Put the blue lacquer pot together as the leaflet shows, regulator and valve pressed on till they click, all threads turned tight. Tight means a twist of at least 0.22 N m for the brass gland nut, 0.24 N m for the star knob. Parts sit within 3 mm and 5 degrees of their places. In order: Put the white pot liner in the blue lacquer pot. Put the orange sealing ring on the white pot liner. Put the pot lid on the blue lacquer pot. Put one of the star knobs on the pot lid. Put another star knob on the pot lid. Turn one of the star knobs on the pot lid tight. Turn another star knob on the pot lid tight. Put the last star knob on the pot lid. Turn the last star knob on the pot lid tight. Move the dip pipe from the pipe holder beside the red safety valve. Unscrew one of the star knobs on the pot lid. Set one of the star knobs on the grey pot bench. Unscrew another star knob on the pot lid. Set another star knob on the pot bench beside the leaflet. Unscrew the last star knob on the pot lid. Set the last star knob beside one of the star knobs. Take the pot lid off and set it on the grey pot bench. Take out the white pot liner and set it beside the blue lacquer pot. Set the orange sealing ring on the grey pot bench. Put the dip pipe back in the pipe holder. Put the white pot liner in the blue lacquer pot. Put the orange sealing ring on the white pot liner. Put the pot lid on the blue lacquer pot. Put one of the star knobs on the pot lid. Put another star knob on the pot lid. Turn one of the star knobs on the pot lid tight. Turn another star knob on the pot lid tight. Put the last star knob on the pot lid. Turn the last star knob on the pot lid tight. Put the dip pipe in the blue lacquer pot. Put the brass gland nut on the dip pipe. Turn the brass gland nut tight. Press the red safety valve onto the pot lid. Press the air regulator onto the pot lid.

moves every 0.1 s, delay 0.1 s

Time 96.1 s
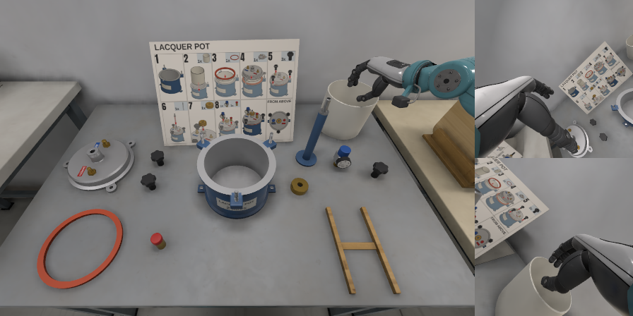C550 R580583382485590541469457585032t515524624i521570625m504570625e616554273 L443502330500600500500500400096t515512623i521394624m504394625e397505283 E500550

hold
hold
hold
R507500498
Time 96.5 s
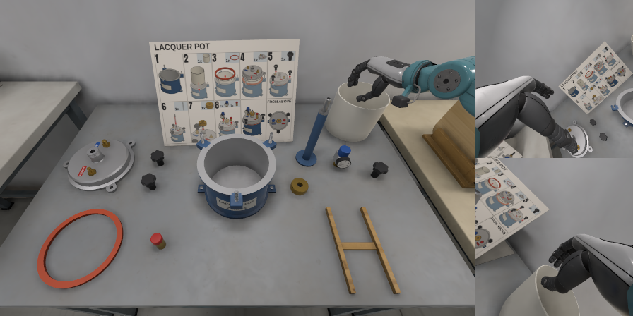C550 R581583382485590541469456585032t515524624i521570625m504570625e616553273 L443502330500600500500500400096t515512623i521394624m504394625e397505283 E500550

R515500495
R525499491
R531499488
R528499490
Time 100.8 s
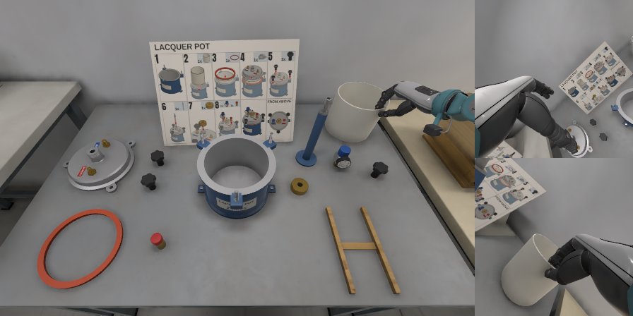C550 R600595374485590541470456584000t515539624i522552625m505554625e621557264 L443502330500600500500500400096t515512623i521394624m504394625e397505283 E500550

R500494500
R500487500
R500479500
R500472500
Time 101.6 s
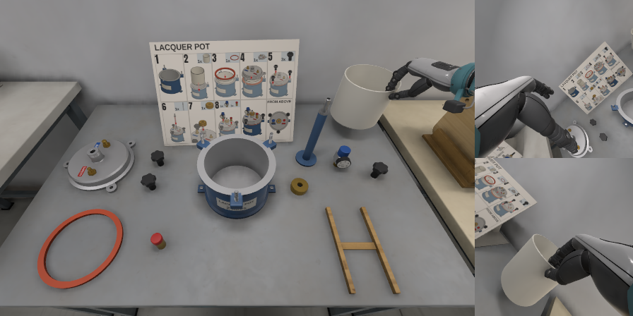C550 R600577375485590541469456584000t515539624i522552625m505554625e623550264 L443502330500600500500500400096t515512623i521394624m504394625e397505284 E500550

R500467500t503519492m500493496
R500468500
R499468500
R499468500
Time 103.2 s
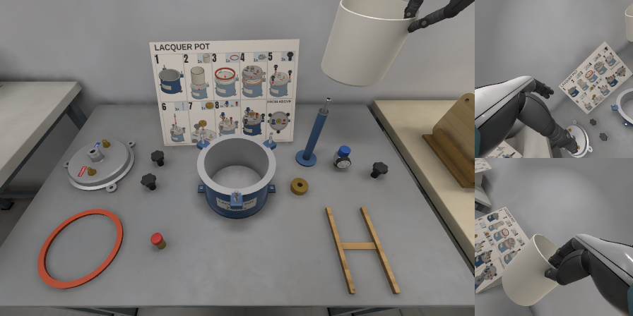C550 R571534357473590535447456572000t515539624i522552625m504554625e623537267 L443502330500600500500500400096t515512623i521394624m504394625e397505283 E500550

R455500473500486501500
R454499473500486500500
R454499473500486500500
R454500473500486501500e496499506
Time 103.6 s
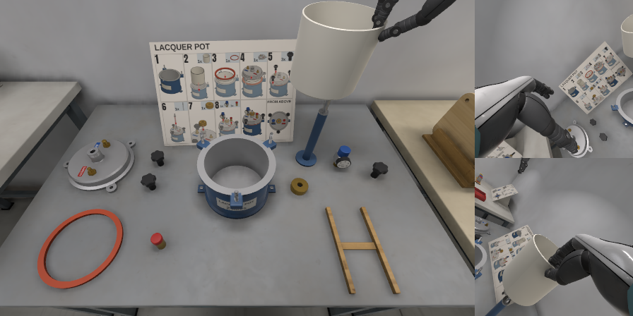C550 R551534346467590530433456560000t515539624i522552625m504554625e622538268 L443502330500600500500500400096t515512623i521394624m504394625e397505283 E500550

R455500473500486501500
R455499473500486501500t504519493m500493497
R454500473500486501500
R454502473500486500500
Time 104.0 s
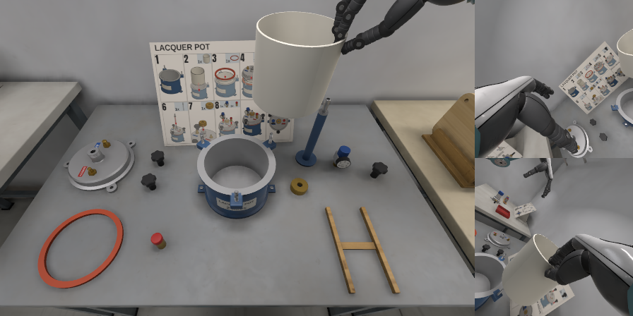C550 R534534335462590523424456547000t516539624i522552625m504554625e618538273 L443503331500600500500500400096t515512623i521394624m504394625e397505284 E500550

R457508475500487500500
R462516477500488501500
R470525482500491501500e493510507
R480532488500494501500e497512502
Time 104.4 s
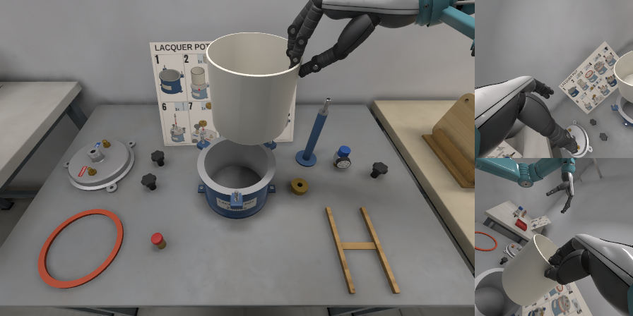C550 R518541325459590517417456534000t516539624i522552625m504554625e614541279 L443503331500600500500500400096t515512623i521394624m504394625e397505284 E500550

R488536493500496501500e500516498
R495539497e503518494
R498536499
R500529499500500500500
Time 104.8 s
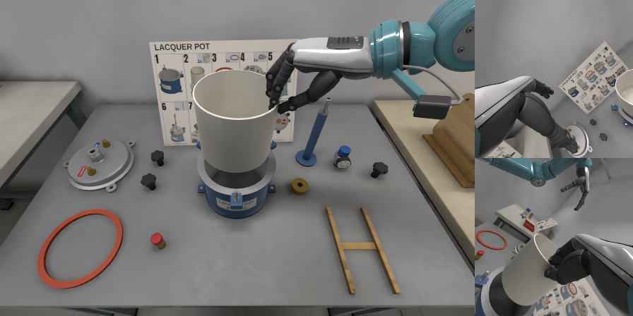C550 R515557323458589515416455531000t516539624i522552626m504554625e615547277 L443502330500600500500500400096t515512623i521394624m504394625e397505283 E500550

R500518499
R500508500
hold
hold
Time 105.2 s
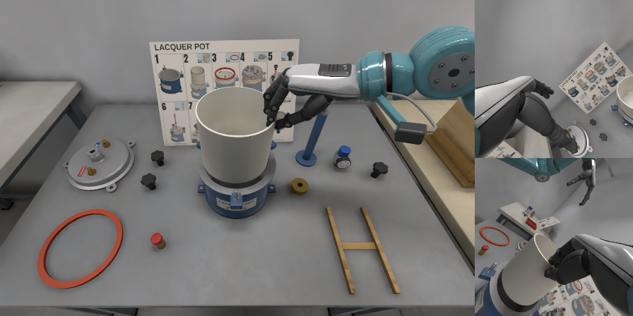C550 R515561323458590515416455531000t516539624i522552626m504554625e615549276 L443502330500600500500500400096t515512623i521394624m504394625e397505283 E500550

hold
hold
hold
hold
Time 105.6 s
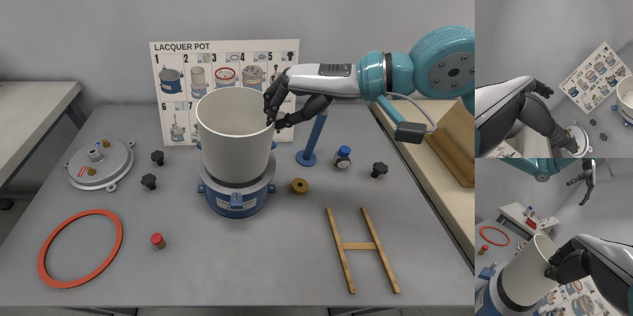C550 R515561323458590515416456531000t516539624i522552626m504554625e615549276 L443502330500600500500500400096t515512623i521394624m504394625e397505283 E500550

R500499500
hold
R500499500501500499500
R499499500
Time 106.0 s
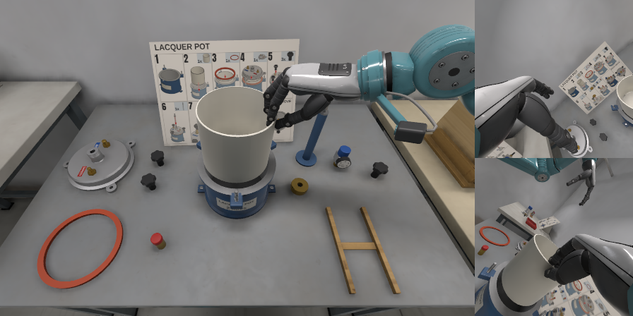C550 R515561323459590515416456531000t516539624i522552626m504554625e615549276 L443502330500600500500500400096t515512623i521394624m504394625e397505283 E500550

R499501500501499499500
R500503500
R500505500500500500500
R500505500
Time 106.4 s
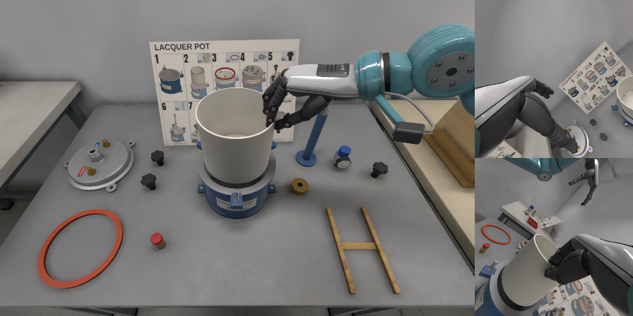C550 R514562323460590516415457530000t516539624i522552626m504554625e615549276 L443502330500600500500500400096t515512623i521394624m504394625e397505283 E500550

R500505500
R500505500
R500505500
R500505500
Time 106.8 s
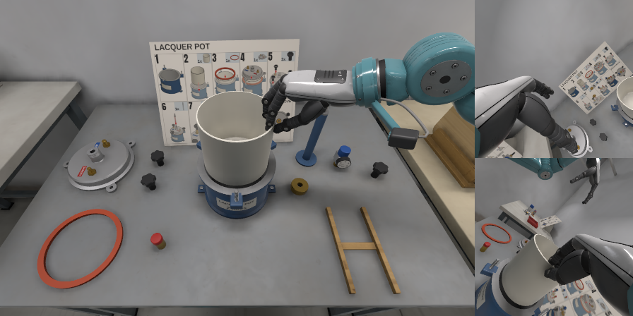C550 R514564324460590516415457530000t516539624i522552626m504554625e615550276 L443502330500600500500500400096t515512623i521394624m504394625e397505283 E500550

R500504500
hold
hold
hold
R500509500
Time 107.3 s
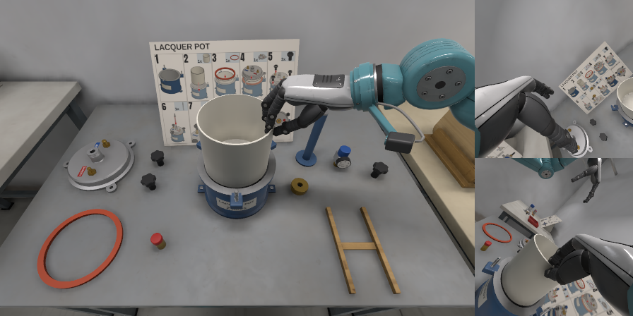C550 R514565324460590516415457530000t516539624i522552626m504554625e615551276 L443502330500600500500500400096t515512623i521394624m504394625e397505283 E500550

R500519500
R500527499
R500530499
R500532499
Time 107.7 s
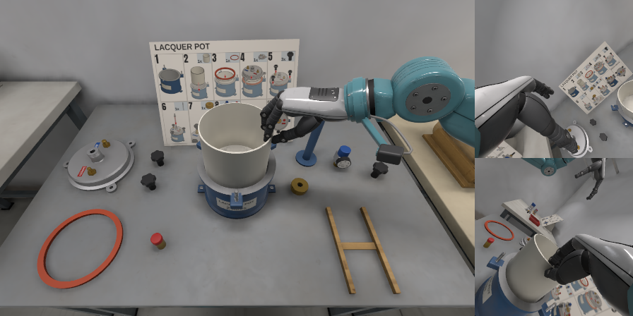C550 R514574323460590516415457530000t516539624i522552626m504554625e615556274 L443502330500600500500500400096t515512623i521394624m504394625e397505283 E500550

R500532500
R500530500e500509495
R500527500
R501521500
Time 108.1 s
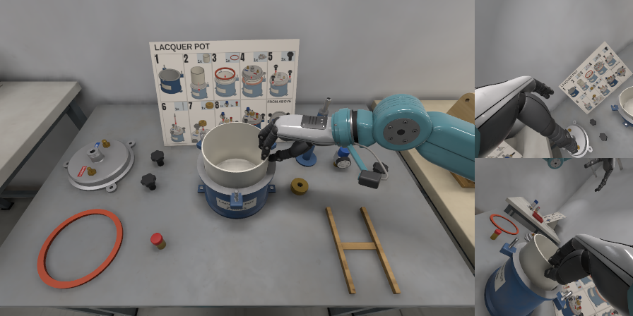C550 R514588324460590516415457530000t516539624i522552626m504554625e615560272 L443502330500600500500500400096t515512623i521394624m504394625e397505284 E500550

R500514499
R500506500
hold
R500500500
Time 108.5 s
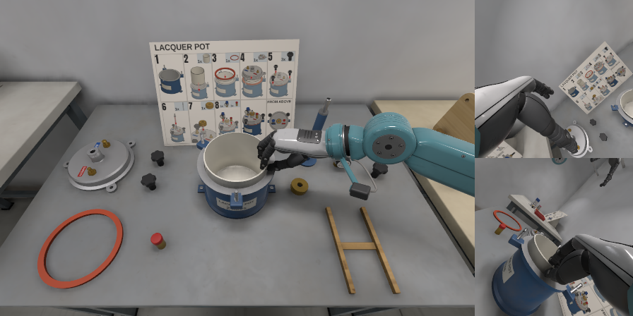C550 R514592323460590516415457530000t516539624i522552626m504554625e615562271 L443502330500600500500500400096t515512623i521394624m504394625e397505284 E500550

hold
hold
Rt503519492i498486494m501492496 Li499500500m500507500
Li497500500m500533494
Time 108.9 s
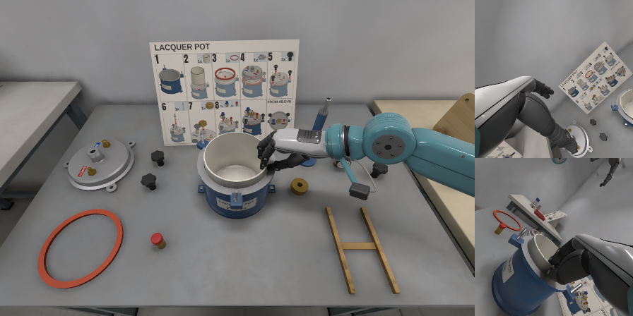C550 R514592323460590516415457530000t516539624i522552626m504554625e615562271 L443502330500600500500500400096t515512623i521394624m504394625e397505284 E500550

Li495500500m501556473
Li495500500m502551457
Lm502528460
Ri496485493m500493496 Lm501509477
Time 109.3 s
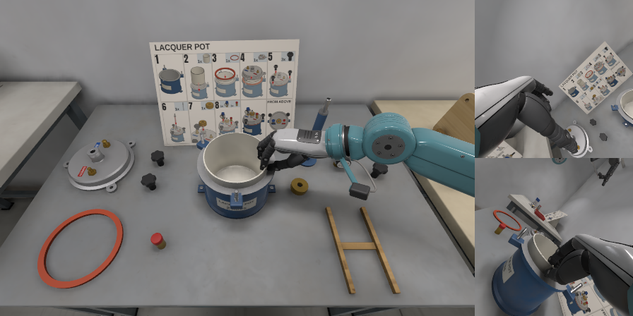C550 R514592323460590516415457530000t516539624i523552626m505554625e615562271 L443502330500600500500500400073t515512623i516395624m505453592e397505284 E500550

Lm500503491
Ri498486493 Lm500501495
Ri502488495
Rt504518493 Li500502501
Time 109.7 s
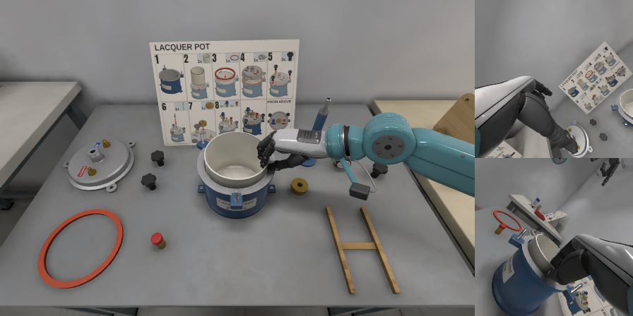C550 R514592323460590516415457530000t515540624i521552625m504554625e615562271 L443502330500600500500500400072t515512623i515395624m506457575e397505284 E500550

R500500500500500500500t501509497i499494498m500497498 Lt500494502i500511502
Rt499500500i497499500m500499500 Lt500489501i500517499
Rt499499500i497500500m500501500 Lt500489501i500514497
Rt499498500i498500499m500501500 Lt500489500i500510491
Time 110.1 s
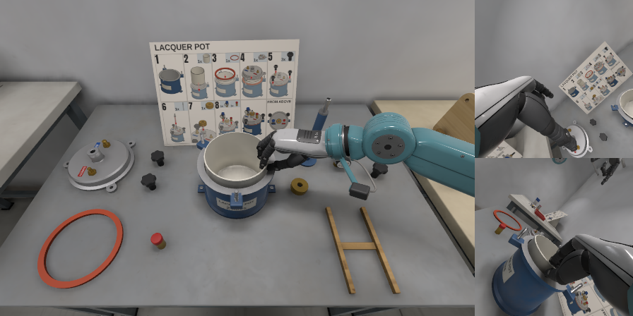C550 R514592323460590516415457530001t515539624i520554626m504555626e615562271 L443502330500600500500500400056t515504625i515409625m506457575e397505284 E500550

R501494500t500497500i499501499m500502499 L499503500500502500500t500491495i501510484
R501486500t500496500i499502499m500503499 L497508498500505500500t500489489i501511486e490505495
R501476500500501499500t500491500i500510499m500507500 L493515496500510500500t500488483i501510491e481510490
R502471500499502498500t501493500i502508500 L489522495500515500500t500490486i501510498e473512483
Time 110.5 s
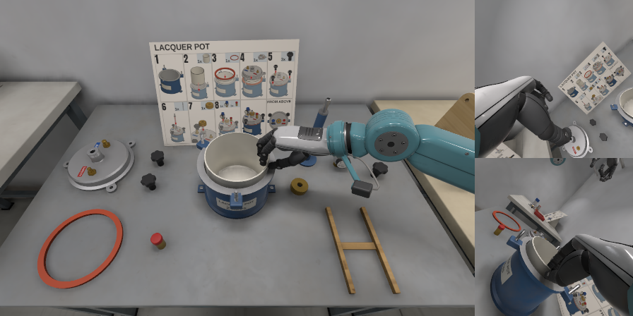C550 R515588323460590516415457530006t514535624i518556625m504558625e615559272 L443505330500600500495500400036t516490618i516423608m506457575e393507281 E500550

R507470503497505496500t501496500 L487527495500518500500t501489492i501505500e471516481
R514472505495508493500 L487529494500519500500t501490497i500505500
R520475507493511490500i501500500 L487529494500519500500t500495499i500504500
R522477507492513489500i501500500 L487529494499519499500t500498500
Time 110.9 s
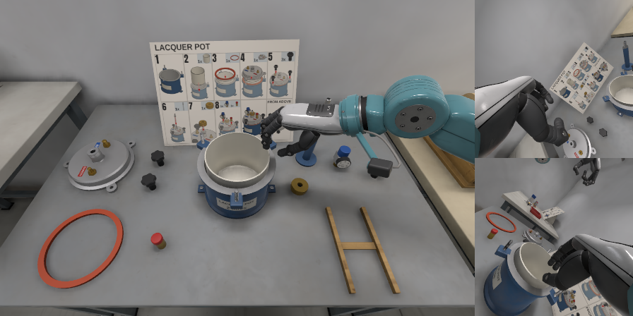C550 R519576325468594514415465540018t515530624i520563625m504563625e616552274 L437516328499600500469500405019t517478607i517431608m506457575e382516275 E500550

R522477508492514489500 L486529494499519499500
R522477508492514489500 L486529494500519500500t501497500
R522478508493513489500 L486529494500519500500t501496500
R522479507493512489500 L487530494500519500500t500499499i500502499m500500499
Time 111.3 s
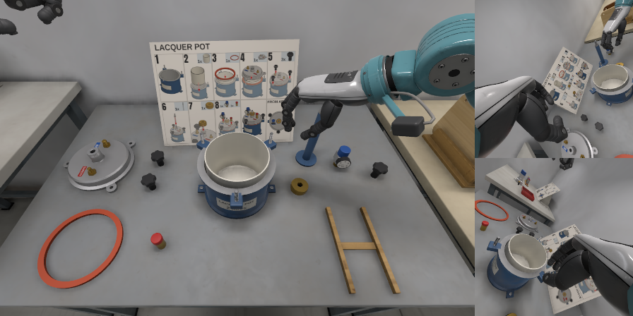C550 R529567328486599507421484559018t515530624i521563625m504563625e616543277 L432528325500600500444500417015t517475607i517433608m506457575e374526268 E500550

R518482506494510490500 L487529494500519500500t500496498i501506498m501500497
R512487505495508493500 L487529493499520500500t500500499i500501499m500499500
R507492503497505495500 L487529494499520500500t500496499i500503499m500499499
L487529494500519500500t500500501i499497501m500500502
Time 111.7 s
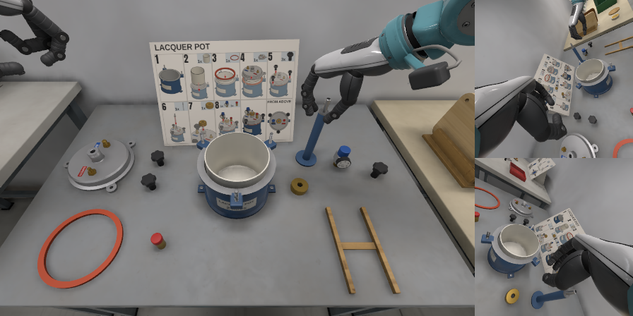C550 R537560330500600500429500571018t515530624i521563625m504563625e613537279 L425542322500600500420500439011t517472605i518436607m506456573e370533261 E500550

R501499500 L486529494500519500500m500500501
L486529494500519500500
L487529494500519500500
L487530494500520500500
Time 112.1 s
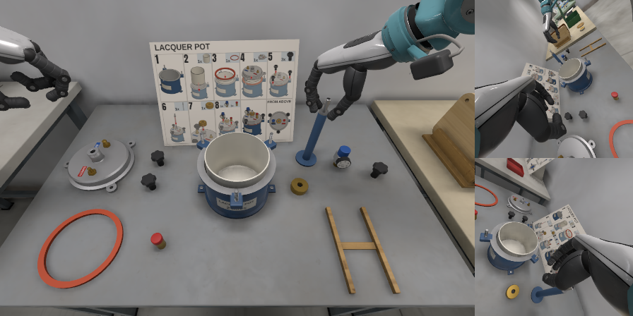C550 R537560330500600500430500571018t515530624i521563625m504563625e613537280 L420553320500600500408500460012t517472606i517434607m506457574e367537256 E500550

L486530494500520501500
L486529494500519501500
L487529494499519500500
L487529494499519500500
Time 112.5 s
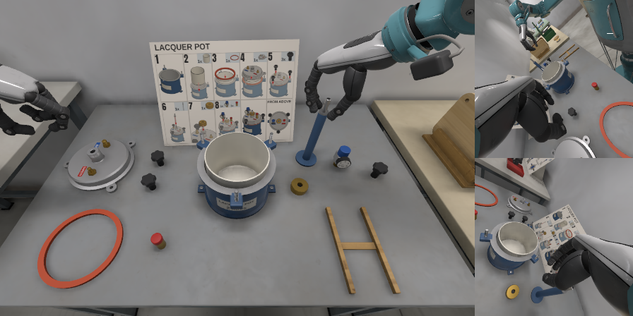C550 R537560330500600500430500571018t515530624i521563625m504563625e613537280 L415566317500600500401500488012t517472606i517434608m506456574e367541255 E500550

L487530494500519500500
L487529494500520501500
L487529493500520501500e502504504
L487529494500519500500e502503504
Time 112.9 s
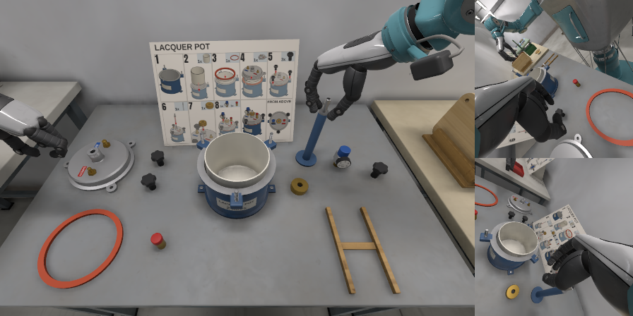C550 R537560330500600500430500571018t515530624i521563625m504563625e613537280 L409578315500600500401500517012t517472606i517434608m506456574e368544256 E500550

L487529494500519500500
L487529494500519501500
L487529494500519501500
L486529494500520500500
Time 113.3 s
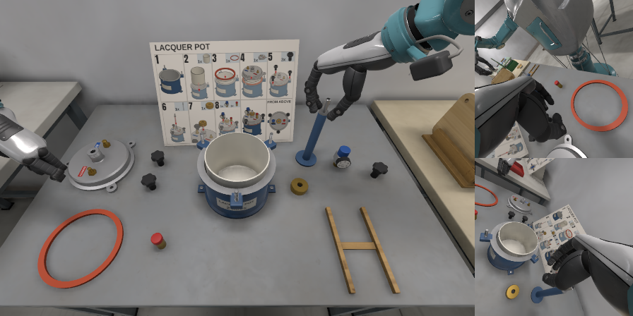C550 R537560330500600500430500571018t515530624i521563625m504563625e613537279 L403591312500600500410500543012t517472606i517434608m506456574e369547258 E500550

L487529494500520500500
L487529494500519501500
L488529494500517501500
L489529495500515500500
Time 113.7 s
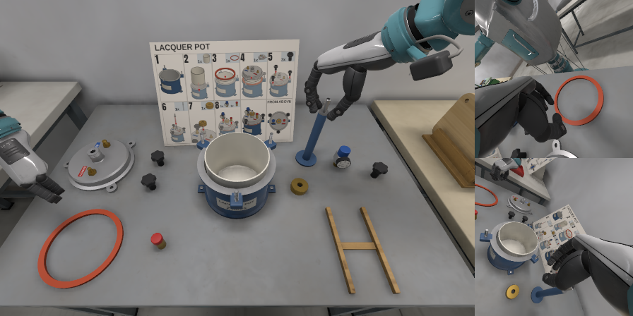C550 R537560330500600500430500571018t515530624i521563625m504563625e613537280 L398603310500600500425500567012t517472606i517434608m506456574e371551261 E500550

L493528497500511500500
L496525498500507501500
L498522499
L499520500
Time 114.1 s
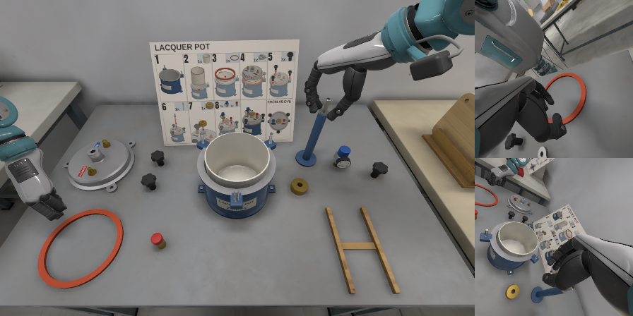C550 R537560330500600500430500571018t515530624i521563625m504563625e613537280 L395615308500600500436500577012t517472606i517434608m506456574e373555262 E500550

L499515500
hold
hold
hold
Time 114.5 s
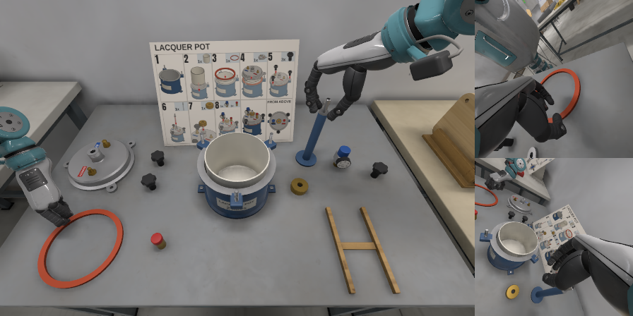C550 R537560330500600500430500571018t515530624i521563625m504563625e613537280 L395619308500600500436500577012t517472606i517434608m506456574e373556263 E500550

hold
L501505500
L501511500i500501500
L501515501
L501516501e503503504
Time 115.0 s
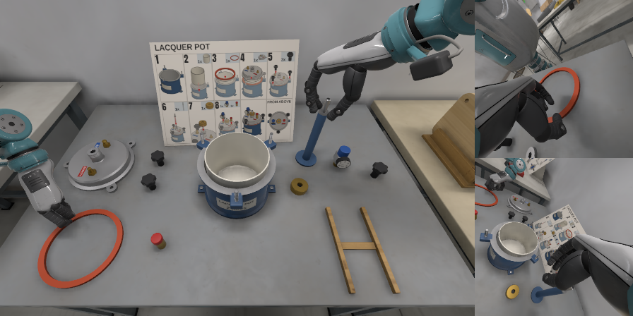C550 R537560330500600500430500571018t515530624i521563625m504563625e613537280 L395622308500600500436500577012t517472606i517434608m506456574e374558263 E500550

L501515501501501500500
L501512500
L501509500
L500506500
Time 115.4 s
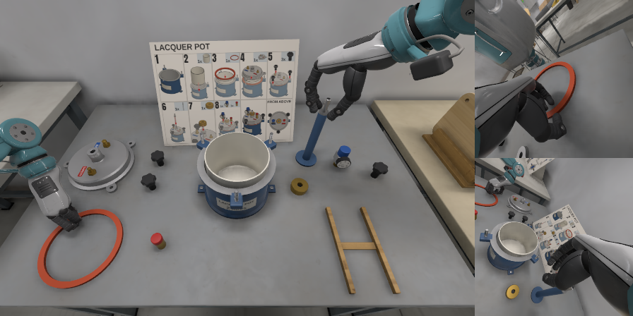C550 R537560330500600500430500571018t515530624i521563625m504563625e613537280 L396628309500600500436500577012t517472606i517434608m506456574e375559264 E500550

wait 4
L500501500i500500501
hold
hold
Lt500495500i500505500
hold
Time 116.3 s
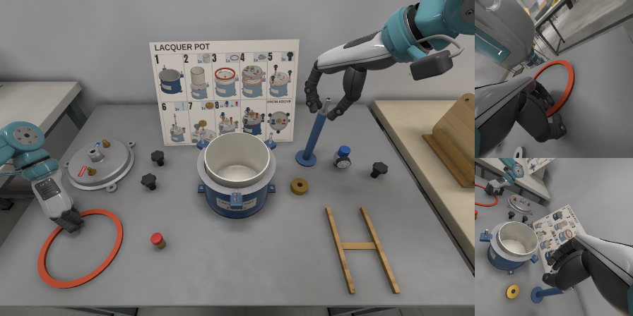C550 R537560330500600500430500571018t515530624i521563625m504563625e613537280 L396629309500600500436500577011t517472606i518435607m506456574e375559264 E500550

Lt501496500
Lt501498500i501504501
Lt500498500i500504501
Lt500498500i501504500
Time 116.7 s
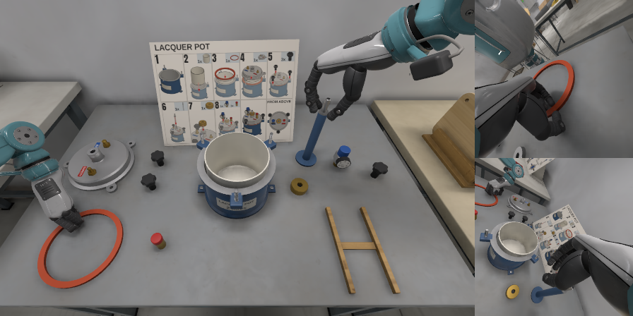C550 R537560330500600500430500571018t515530624i521563625m504563625e613537280 L396629309500600500436500577003t518467606i518441608m506457574e375559264 E500550

L499501501t500497500i501505500
Lt500497500i501505500
Lt500498499i500503499
Lt501490494i501510494m500500497
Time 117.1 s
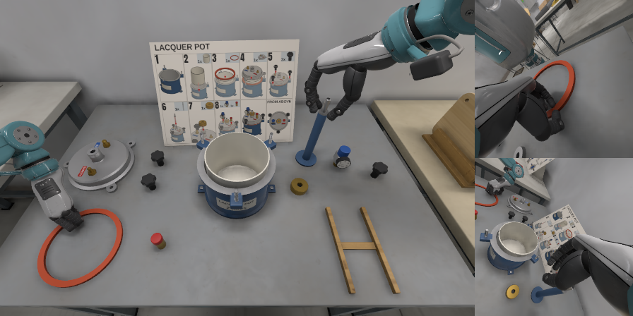C550 R537560330500600500430500571018t515530624i521563625m504563625e613537280 L396629309500600500436500577000t517465607i519444608m506456574e375559265 E500550

Lt502482488i503516488
L500500500t503480486i504518486m500500497
Lt503479487i505520486m500500497
Lt503478486m500500497
Lm500500497
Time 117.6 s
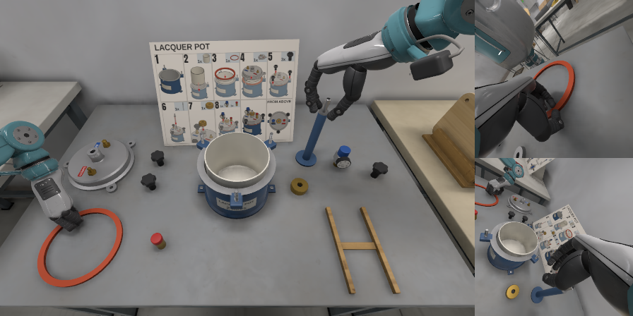C550 R537560330500600500430500571018t515530624i521563625m504563625e613537280 L395629309500600500436500577000t518464606i519444608m506456569e375559264 E500550

Li505520485m500500497
hold
L500496500m500500497
L500487500
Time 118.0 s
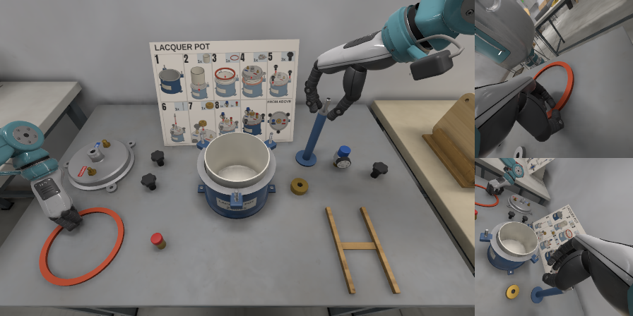C550 R537560330500600500430500571018t515530624i521563625m504563625e613537280 L396629309500600500436500577000t518464607i518444608m506456567e375559264 E500550

L500478500m500500497
L501472500500499499500
L503469501
L505468502499498500500t503479486i505521484m500499499
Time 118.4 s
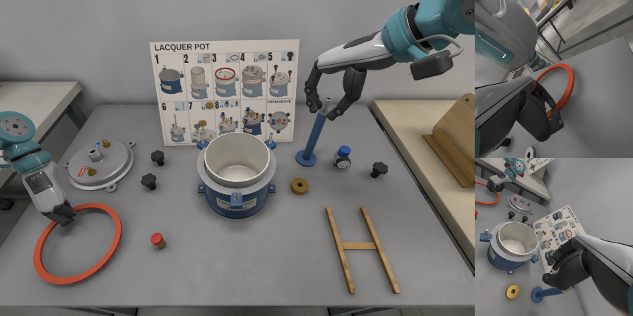C550 R537560330500600500430500571018t515530624i521563625m504563625e613537280 L396617309501600501436499577000t518464606i518443609m506456563e373555263 E500550

L507469501499497500500
L509469502500496500500
L512471503500496500500
L515472504500495500500
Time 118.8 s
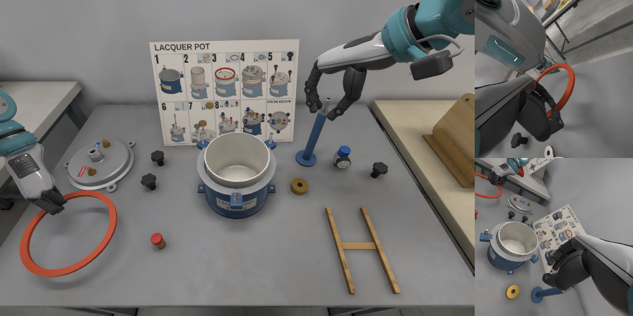C550 R537560330500600500430500571018t515530624i521563625m504563625e613537280 L400604310500600501432499573000t518464606i519444609m506455563e372551262 E500550

L521472505499493500500
L529470506499489499500e501491505
L538471508500486499500
L544474510500484500500
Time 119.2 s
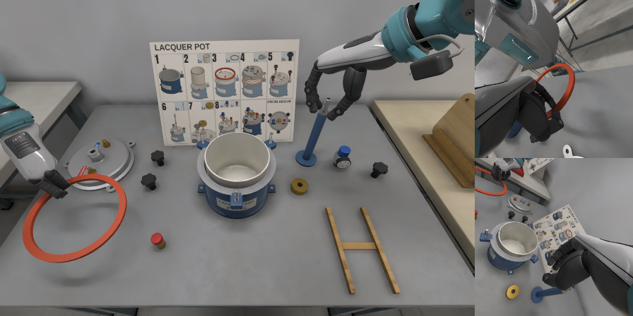C550 R537560330500600500430500571018t515530624i521563625m504563625e613537280 L409593312500600500424499564000t518464606i519444609m506455563e372548264 E500550

L549479512500483500500
L551483512500482499500
L552485512500481499500
L552486512500481499500
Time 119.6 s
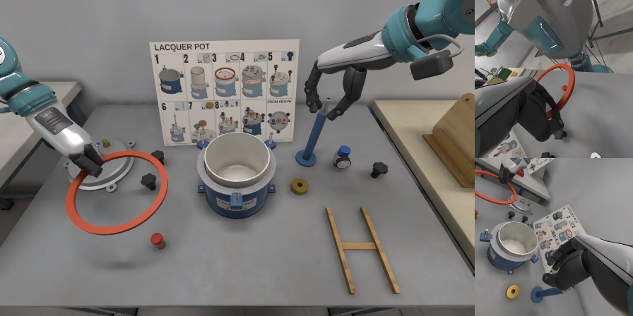C550 R537560330500600500430500571018t515530624i521563625m504563625e613537280 L433584317499600500408499540000t518464606i519444609m506455563e377548271 E500550

L552487512500481499500e513497518
L552487512500480499500e514496518
L552487512500480499500e517495520
L552486512501481499500
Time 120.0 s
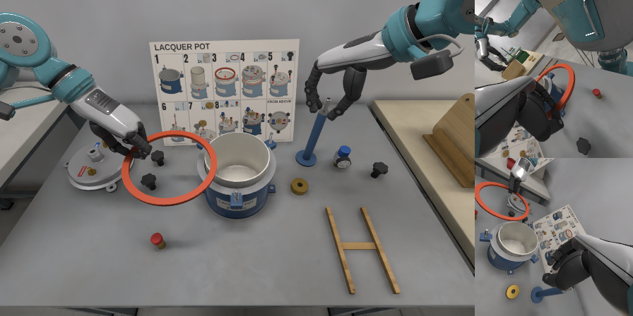C550 R537560330500600500430500571018t515530624i521563625m504563625e613537280 L452579321499600500401499517000t518464606i519444609m506455563e383547280 E500550

L550487512501482500500
L548490512501482500500
L540497510501485499500
L528507507501490499500
